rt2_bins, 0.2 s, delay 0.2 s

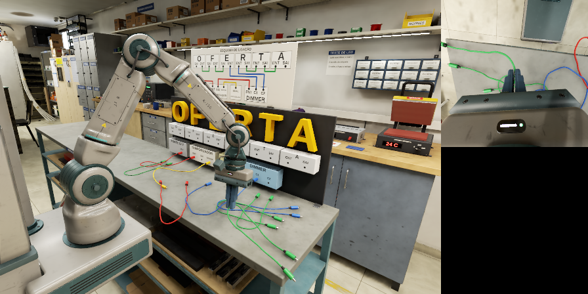R 372 -267 962, -13 -3 -99, -18 98 0, 3. Base. Camera -177 -680 1363, 73 61 -29, 65 -76 2

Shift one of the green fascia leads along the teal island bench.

0 126 147 109 128 128 128 254 128 128 128
